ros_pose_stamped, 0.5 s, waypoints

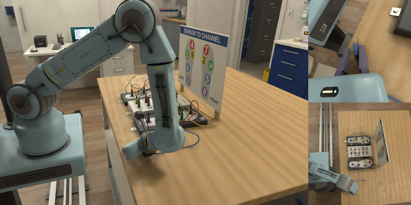R 339 -79 16, -44 73 -53, 86 51 0, 23. Base. Camera 204 -741 480, 29 87 -41, 95 -32 0
pose: {position: {x: 0.3394, y: -0.0794, z: 0.0156}, orientation: {x: -0.432, y: -0.760, z: -0.239, w: 0.423}}
gripper: {position: 0.0226}
base: {forward: 0.0000, left: 0.0000, turn_left: 0.000}

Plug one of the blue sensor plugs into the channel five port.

pose: {position: {x: 0.3399, y: -0.0789, z: 0.0103}, orientation: {x: -0.432, y: -0.759, z: -0.241, w: 0.423}}
gripper: {position: 0.0126}
base: {forward: 0.0000, left: -0.0001, turn_left: 0.000}
